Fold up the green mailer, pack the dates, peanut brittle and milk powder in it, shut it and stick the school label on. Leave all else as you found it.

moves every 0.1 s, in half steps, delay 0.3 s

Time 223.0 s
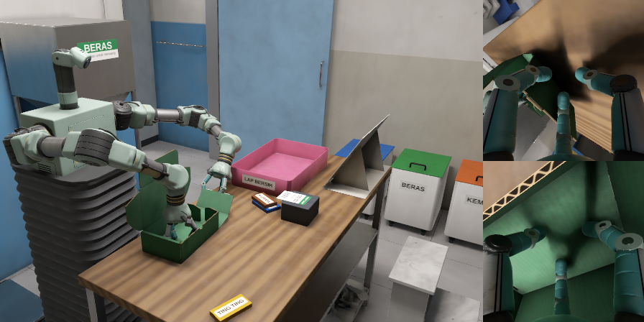C523 R448704553500600500400500494056t500467647i534516647m466515647e400606519 L473698624470575441534566567036t500526647i523487647m478487647e450640713

Rt500499500i489506501m507509502 L499498499500500500500
Rm508509502
Ri488506500m509510502
Ri487506500m510510502
Ri486506500m511510501
Rm512510501 L497498495
Ri484506499m513510501
Rm514510501
Ri483506499m515510500
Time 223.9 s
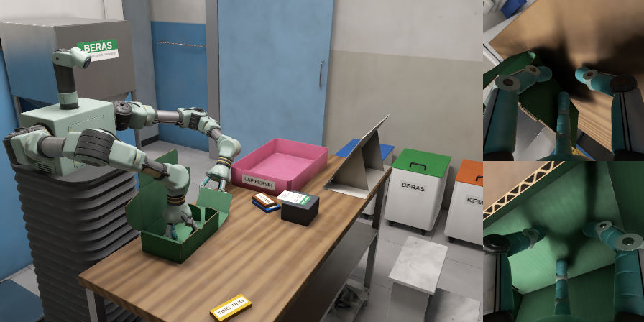C523 R448704553500600500400500494057t500466646i534517647m466516647e400606519 L471699620468569435531572562036t500526647i523487647m478487647e449642713

R483548493
Ri488504500m514511501
L498498496t500501500m499499500
R485544492i489504500m514511501 L504496466
R485538492i489503500 L513494426t500501500i501498500m499499500
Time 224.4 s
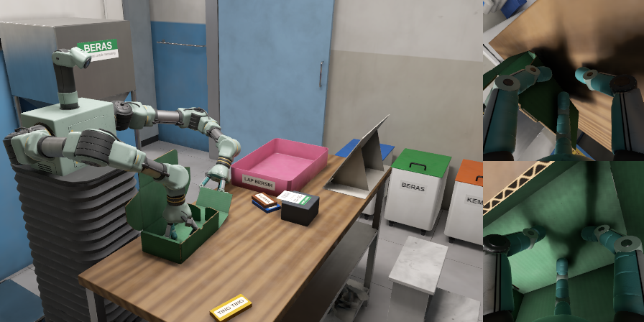C523 R448704554500600500400500495053t500466646i528519646m468516647e400607519 L471699620468569435531572562036t500526647i523487647m478487647e449643713

R485536492i490503500m513511500 L509488409495502503500t500501500i502498500m499499500
L498480424489500506500t500501500m499499500
Ri493503500 L484474446481500510500t500502500i503496500m497498500
Ri494503501m510510501 L478470456474498511500t500501500
Ri495503501m509509501 L475472456471500514500m499499500
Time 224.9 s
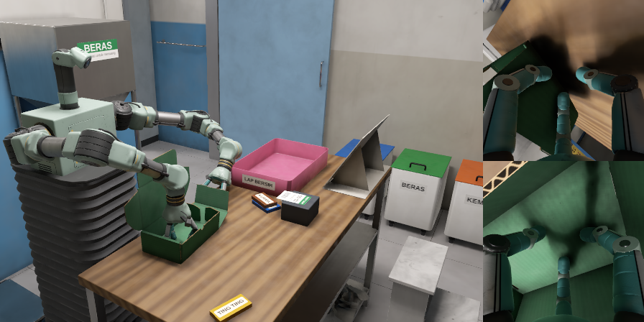C523 R448704554500600500400500495050t500466646i526518646m472517646e400606518 L472698610468569435531573561037t500527647i523488646m477487646e454644705

R486534495499498501500i496503501m507509501 L473474449471500514500
Ri497503501 L477480453474500514500
Ri498503501m504509501 L482486463477500511500
Ri499503502 L487492475481500510500
Ri500503502m502508502 L489494479482500508500
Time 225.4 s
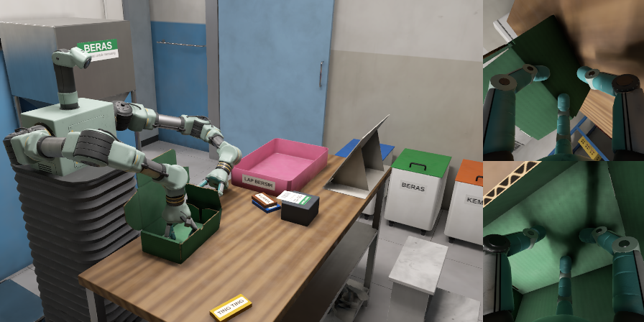C523 R448704554500600500400500495048t500466646i525518646m475518646e400606518 L468692599462552424524585547042t500529647i526486646m475486646e454650702

Ri501503502 L492492485482500508500i500498501
R488534495i502502502m500508502 L492488485482500508500
L492482485481500510500i500495502m499496501
Rt500500501i503502503m498508503 L491482484484500509500i501494502
Ri504502503m497507503 L492484485489500506500m498496501
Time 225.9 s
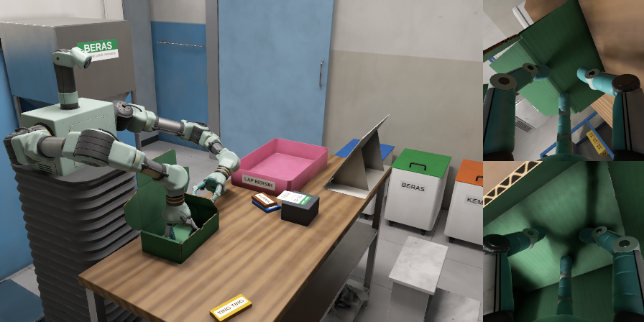C523 R448704554500600500400500494048t500466646i525518646m476519646e400606518 L466690594458536417517593532041t500529647i526488646m475488646e452656700

Ri505502503m496507503 L492486485499500501500m499499501
Ri506502503m495507503 L494488486511500494500m500501500
Ri507502503m494507503 L494488486523500489500
Ri508502503m493507503 L491490484530500484500i500502500
Rm492506503 L489490482533500484500i500503499
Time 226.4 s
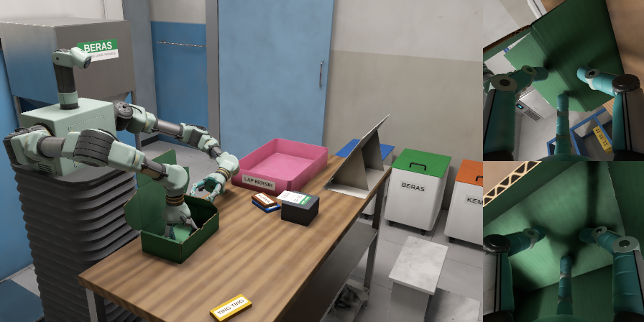C523 R448704554501600500400501494048t500466647i525517646m476519646e400606518 L464686591457525413512597522043t500529647i525483647m475484647e451660699

Ri509502503m491506503 L491492484526500489500
Ri510501503m490506503
Ri511501503 Lt500496499i500501500
Ri512501504m488506504 L497500495501500499500t500496499
Ri513501504m487505504 Lt500495498i496502499m504502499
